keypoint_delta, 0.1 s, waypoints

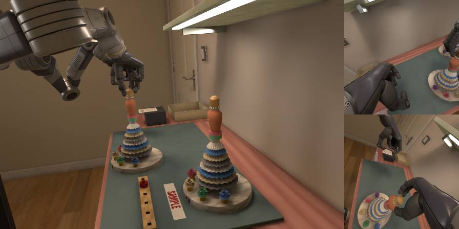R -155 130 802, 0 100 0, 42 0 91, 36, tips 15 21 125, 24 72 126, 7 72 125, -10 40 65, -22 40 58. L -211 143 1018, 6 94 -34, -98 0 -19, 22, tips 17 -21 107, 17 -72 108, 6 -44 74, -10 -40 66, -21 -39 60. Base. Camera 1245, -2 27 96, 100 7 0

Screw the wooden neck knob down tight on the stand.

R501500500520500490480500510t500500500i500501500m500501500r500500501l500500500 L501500498494500503503500504t500500500i500500500m500500500r500500500l500500500 B501500500
